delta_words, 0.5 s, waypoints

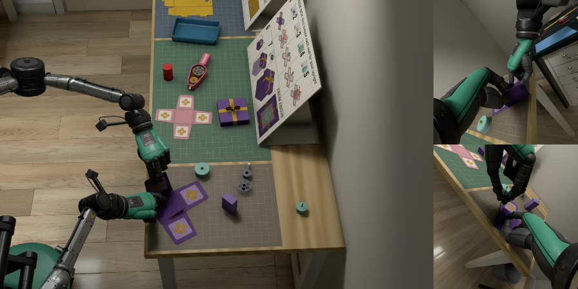R -182 1345 720, 9 99 6, 90 -10 43, 0, tips 33 78 95, 29 110 121, 5 40 64, -10 38 59, -22 38 55. L -158 1286 804, 19 91 -38, -40 42 82, 0, tips 15 -41 124, 23 -53 125, 7 -53 124, -10 -43 56, -22 -42 51. Base. Camera 2154, 1 81 58, 100 -1 0

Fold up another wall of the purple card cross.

R right 3 up 78 near 3 tipnear 5 tipleft 9t500500501i499498500m500500499r500500500l500500500 L right 0 tipaway 0t500486495i499507497m499507497r500500500l501501501 B499500500
